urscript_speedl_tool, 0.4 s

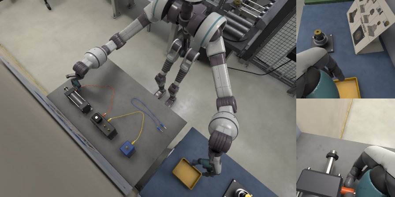R -527 1222 659, -2 84 -54, -61 41 67, 1, tips 19 42 132, 27 70 136, 9 56 78. L 318 962 51, -53 84 -12, -77 -41 50, 50, tips 21 -10 153, 21 -106 155, 9 -55 93. Base. Camera 2110, 4 90 44, 100 -5 0

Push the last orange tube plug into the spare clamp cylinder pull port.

speedl(in_tool([0.000, 0.000, 0.000, 0.00, 0.00, 0.00]), a=5) # right
rq_move(231) # right
set_thumb([0.005, -0.024, 0.003]) # right
set_index([-0.002, 0.025, -0.002]) # right
set_middle([0.000, -0.003, 0.010]) # right
speedl(in_tool([0.000, 0.000, 0.000, 0.00, 0.00, 0.00]), a=5) # left
rq_move(148) # left
set_thumb([0.000, 0.000, 0.000]) # left
set_index([0.000, 0.000, 0.000]) # left
set_middle([0.000, 0.000, 0.000]) # left
set_base([0.000, 0.000, 0.000])
